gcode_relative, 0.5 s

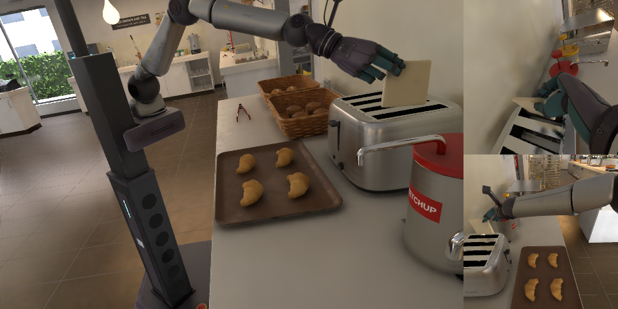R 238 -797 300, 59 -57 -58, -70 -72 0, 2, tips 15 36 125, 24 54 126, 6 53 126, -10 41 65, -21 39 59. Camera -469 -986 446, 62 67 -41, 67 -72 -17

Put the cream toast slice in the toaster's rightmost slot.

G91 G1 X-1.0 Y-0.2 Z-33.6 A0.1 B0.0 C0.5 S0.0
